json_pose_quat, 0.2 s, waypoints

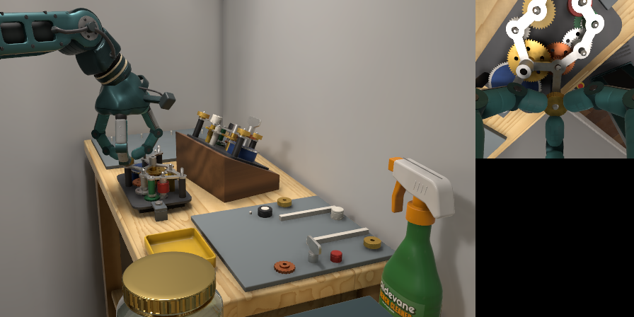R 268 200 66, 1 0 -100, -82 -57 -1, 19, tips 0 -17 136, 16 9 137, -16 9 137. Base. Camera 458 -701 379, 1 95 -32, 100 -1 1
{"arm": {"position": [0.268, 0.200, 0.066], "rotation": [0.003, -0.885, 0.466, -0.002], "gripper": 0.019, "thumb": [0.000, -0.017, 0.136], "index": [0.016, 0.009, 0.137], "middle": [-0.016, 0.009, 0.137]}, "base": [0.000, 0.000, 0.000]}

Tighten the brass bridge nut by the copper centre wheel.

{"arm": {"position": [0.267, 0.199, 0.063], "rotation": [-0.001, -0.785, 0.619, 0.000], "gripper": 0.004, "thumb": [0.000, -0.016, 0.134], "index": [0.012, 0.007, 0.134], "middle": [-0.013, 0.007, 0.134]}}
